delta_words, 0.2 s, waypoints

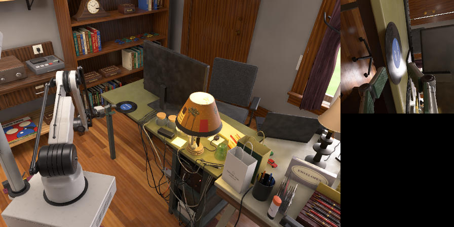R -368 1071 1612, 70 20 69, 14 -98 14, 40. Base. Camera 1096, 3 56 83, 100 -5 0

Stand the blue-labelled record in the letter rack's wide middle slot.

R down 18 tipaway 7 tipright 7 B500500500
